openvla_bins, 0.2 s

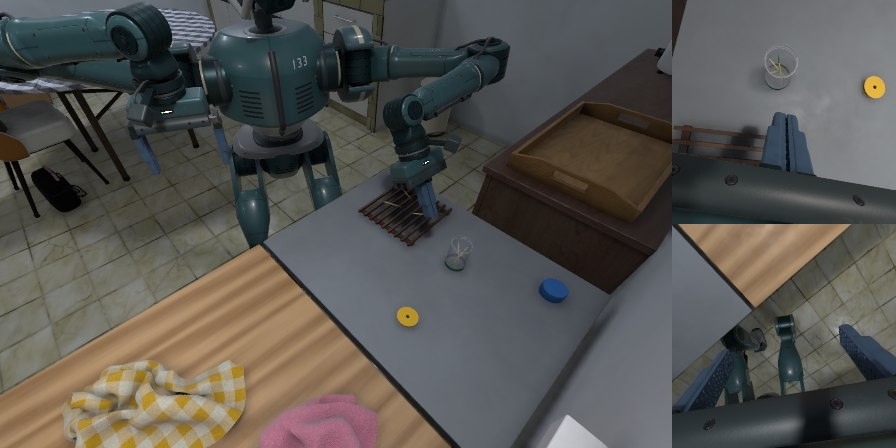R -261 -112 599, 1 70 71, -97 19 -17, 110. L 200 -28 708, 34 89 31, -78 45 -44, 1. Base. Camera 602, -1 -70 -71

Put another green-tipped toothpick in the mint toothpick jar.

128 128 128 128 128 128 255 152 135 106 95 144 106 1 128 128 128
